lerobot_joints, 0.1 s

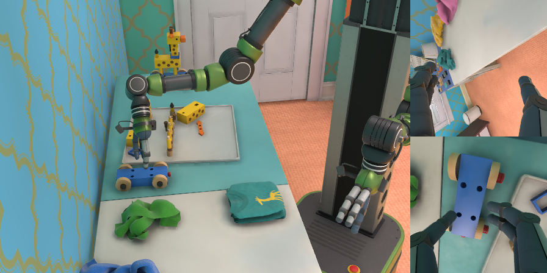R joints 36 30 63 45 -90 83, 607 -496 81, 16 0 -99, -52 -85 -8, 49, tips 0 -45 146, 12 21 146, -12 21 147. L joints 0 6 112 0 -109 0, 600 221 178, 75 0 -66, -66 0 -75, 126, tips 0 75 145, 12 -74 147, -12 -74 147. Torso joints 622. Base. Camera 1478 479 1029, -65 -52 -56, -61 79 -4
{"right_j1.pos": 36.5, "right_j2.pos": 29.8, "right_j3.pos": 63.1, "right_j4.pos": 45.2, "right_j5.pos": -89.8, "right_j6.pos": 83.2, "right_grip.pos": 39, "right_thumb_x.pos": 0.0, "right_thumb_y.pos": -44.8, "right_thumb_z.pos": 145.9, "right_index_x.pos": 11.5, "right_index_y.pos": 21.3, "right_index_z.pos": 146.4, "right_middle_x.pos": -11.5, "right_middle_y.pos": 20.8, "right_middle_z.pos": 146.8, "left_j1.pos": 0.1, "left_j2.pos": 5.9, "left_j3.pos": 111.7, "left_j4.pos": 0.0, "left_j5.pos": -109.0, "left_j6.pos": -0.2, "left_grip.pos": 100, "left_thumb_x.pos": 0.0, "left_thumb_y.pos": 75.2, "left_thumb_z.pos": 145.4, "left_index_x.pos": 11.5, "left_index_y.pos": -74.1, "left_index_z.pos": 146.5, "left_middle_x.pos": -11.5, "left_middle_y.pos": -74.1, "left_middle_z.pos": 146.5, "t1.pos": 622.1, "forward.pos": 0.0, "left.pos": 0.0, "turn_left.pos": 0.0}

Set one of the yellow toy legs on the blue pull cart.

{"right_j1.pos": 36.8, "right_j2.pos": 28.6, "right_j3.pos": 66.0, "right_j4.pos": 44.3, "right_j5.pos": -95.2, "right_j6.pos": 73.2, "right_grip.pos": 31, "right_thumb_x.pos": 0.0, "right_thumb_y.pos": -33.8, "right_thumb_z.pos": 145.9, "right_index_x.pos": 11.5, "right_index_y.pos": 20.9, "right_index_z.pos": 146.3, "right_middle_x.pos": -11.5, "right_middle_y.pos": 20.5, "right_middle_z.pos": 146.8, "left_j1.pos": 0.1, "left_j2.pos": 5.9, "left_j3.pos": 111.7, "left_j4.pos": 0.0, "left_j5.pos": -109.0, "left_j6.pos": -0.2, "left_grip.pos": 100, "left_thumb_x.pos": 0.0, "left_thumb_y.pos": 75.2, "left_thumb_z.pos": 145.4, "left_index_x.pos": 11.5, "left_index_y.pos": -74.1, "left_index_z.pos": 146.5, "left_middle_x.pos": -11.5, "left_middle_y.pos": -74.1, "left_middle_z.pos": 146.5, "t1.pos": 622.0, "forward.pos": -0.2, "left.pos": -0.1, "turn_left.pos": 0.0}
